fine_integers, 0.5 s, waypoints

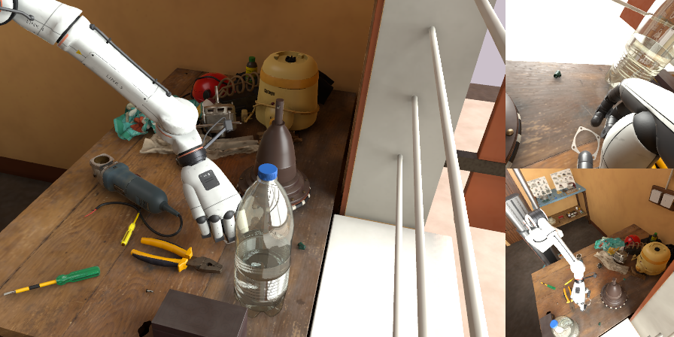R 804 -184 767, 16 6 -99, 37 -93 0, 27, tips 23 33 155, 24 101 157, 9 62 105, -14 57 94, -31 56 85. Base. Camera 711 -999 1511, 14 81 -56, 99 -15 3
80387,-18439,76723,-30442,-5895,-2627,2750,2316,3255,15491,2358,10093,15665,889,6177,10535,-1403,5722,9386,-3054,5563,8472,0,0,0

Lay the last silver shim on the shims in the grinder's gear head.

80526,-18357,75501,-30467,-5933,-2702,2767,2324,3236,15491,2353,10034,15673,890,6177,10543,-1408,5722,9386,-3019,5578,8395,7,9,0
